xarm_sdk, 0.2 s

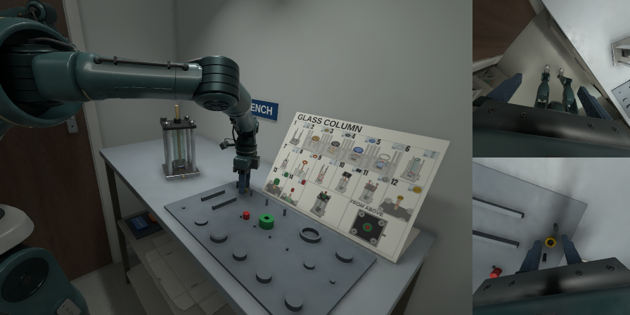R 420 -530 26, 0 0 -100, 100 -8 0, 40. L 393 137 338, 0 0 -100, 0 -100 0, 110. Base. Camera -299 -676 412, 91 22 -36, 25 -97 3
right.set_servo_cartesian([420.0, -529.8, 25.6, -179.9, 0.1, 85.4])
right.set_gripper_position(309)
left.set_servo_cartesian([393.2, 137.3, 338.3, 180.0, 0.0, 0.1])
left.set_gripper_position(850)
base.move(0.0, 0.0, 0.0)

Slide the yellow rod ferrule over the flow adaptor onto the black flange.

right.set_servo_cartesian([419.7, -529.8, 21.5, -180.0, 0.1, 85.4])
left.set_servo_cartesian([393.1, 137.4, 338.4, 180.0, 0.0, 0.1])
base.move(-0.1, 0.0, 0.0)
